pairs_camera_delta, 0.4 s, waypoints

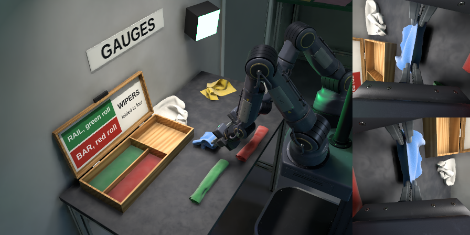R 234 55 1536, -54 46 71, -65 -76 0, 4. L 172 113 1470, -41 33 85, 70 72 6, 6. Base. Camera 1068, -7 -79 -62

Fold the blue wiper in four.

R: position x=+29 y=+34 z=+3 rotation rx=+0.0 ry=+0.1 rz=+0.0 grip=-4 | L: position x=+29 y=+34 z=+3 rotation rx=-0.1 ry=+0.0 rz=-0.1 grip=+1 | base forward=+0 left=+0 turn_left=+0.0
